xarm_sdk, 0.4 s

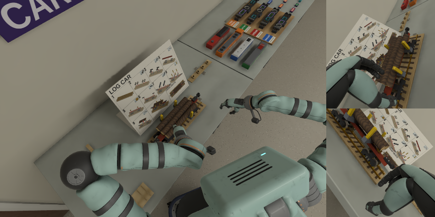R 476 -251 930, 12 11 -99, 74 65 17, 25, tips 13 13 104, 12 66 106, 6 36 62. L 383 46 1046, 5 0 -100, -100 7 -5, 50, tips 13 -8 104, 20 -70 106, 5 -70 105. Base. Camera 175 164 1711, 48 -14 -87, -35 -94 -4
right.set_servo_cartesian([475.6, -251.0, 929.7, 170.3, -0.2, 131.0])
right.set_gripper_position(264)
right.move_thumb(12.8, 13.4, 104.3)
right.move_index(12.4, 65.7, 105.5)
right.move_middle(5.6, 36.2, 62.2)
left.set_servo_cartesian([383.5, 46.2, 1045.8, -177.0, 0.2, -94.0])
left.set_gripper_position(524)
left.move_thumb(13.0, -8.1, 104.5)
left.move_index(19.5, -70.4, 105.5)
left.move_middle(5.3, -70.5, 105.5)
base.move(0.0, 0.0, 0.0)

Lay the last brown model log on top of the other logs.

right.set_servo_cartesian([475.2, -251.4, 929.9, 170.4, -0.2, 131.0])
right.set_gripper_position(266)
right.move_thumb(12.1, 13.0, 104.3)
right.move_index(12.4, 65.8, 105.5)
right.move_middle(5.5, 35.7, 62.1)
left.set_servo_cartesian([387.0, 77.8, 1044.5, -177.6, 0.3, -102.5])
left.set_gripper_position(628)
left.move_thumb(13.0, -3.1, 104.5)
left.move_index(19.5, -75.4, 105.5)
left.move_middle(5.3, -75.5, 105.5)
base.move(0.1, -0.1, 0.0)
